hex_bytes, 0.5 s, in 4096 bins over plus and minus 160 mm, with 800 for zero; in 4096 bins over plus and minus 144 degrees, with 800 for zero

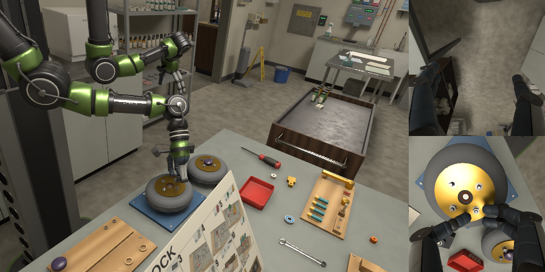R -23 567 676, 0 100 1, -39 -1 92, 17, tips 0 -18 129, 12 17 131, -12 15 130. L -110 455 1229, 9 99 10, -79 1 61, 126, tips 0 75 145, 12 -74 147, -12 -74 147. Base. Camera 648, 6 50 86, 99 -12 0

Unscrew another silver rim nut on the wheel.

8157B17FF7EE7E9B7FDB38008008008007FC7F3800800800800800800800800800000800800800800800800800800800800800800
